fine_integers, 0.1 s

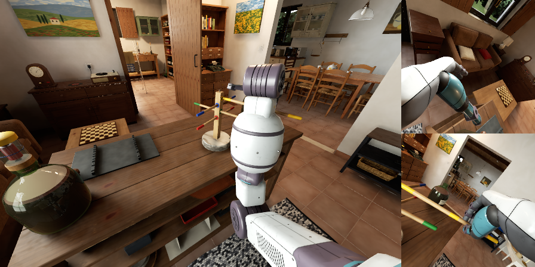R 613 -529 289, 17 -41 -89, 36 -82 45, 7, tips 22 45 153, 34 72 154, 9 72 155. L 649 532 358, 78 -36 -51, -23 -92 31, 119, tips 21 14 152, 30 -130 154, 6 -130 154. Base. Camera 244 -39 524, 75 -37 -55, -44 -90 0
61302,-52906,28855,26254,5535,1102,678,2196,4450,15286,3386,7182,15415,905,7154,15468,64893,53229,35850,24316,-774,12785,11900,2138,1352,15194,2995,-12962,15359,577,-13013,15448,0,0,0

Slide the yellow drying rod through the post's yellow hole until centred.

61441,-52861,28955,26233,5650,1129,0,2278,5794,14826,3262,6509,15177,839,6412,15164,64876,53260,35861,24316,-774,12785,11900,2135,1348,15195,2995,-12955,15362,577,-13005,15450,3,-6,1
